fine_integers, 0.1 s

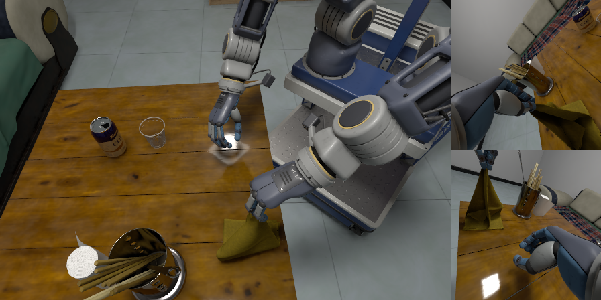R 635 -153 681, 6 43 -90, 99 -12 1, 18, tips 13 26 102, 18 55 104, 3 60 105, -10 62 102. L 762 20 768, 18 -10 -98, -86 47 -21, 0, tips 11 -35 105, 16 -42 105, 4 -42 105, -11 -38 102. Camera 940 115 1217, -41 -40 -82, -67 74 -2
63483,-15318,68119,-20986,-18626,-4890,1840,1307,2642,10239,1763,5491,10407,340,5995,10458,-1045,6220,10233,76210,1978,76753,-15468,25984,-2710,0,1084,-3470,10477,1631,-4215,10541,373,-4179,10547,-1071,-3828,10190

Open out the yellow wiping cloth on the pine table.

65846,-13601,66078,-20724,-17897,-5705,3231,1272,1652,10452,1762,6118,10559,340,6221,10522,-1048,6197,10231,76662,1307,80653,-16839,24946,-2701,0,1430,-5072,9878,1626,-3178,10163,401,-3653,10265,-1060,-3855,10262
